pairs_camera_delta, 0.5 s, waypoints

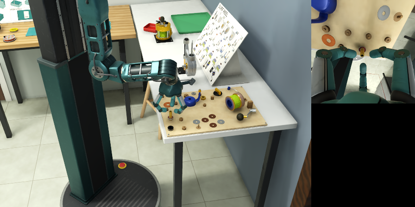R 63 29 1393, 3 82 57, -21 57 -80, 36, tips 0 -27 136, 22 13 136, -23 13 137. Base. Camera 883, -3 -82 -57

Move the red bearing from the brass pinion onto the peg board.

position x=+1 y=+38 z=+27 grip=-1 thumb thumb_x=+0 thumb_y=+0 thumb_z=+0 index index_x=-1 index_y=+0 index_z=+0 middle middle_x=+0 middle_y=+0 middle_z=+0 | base forward=+0 left=+0 turn_left=+0.0
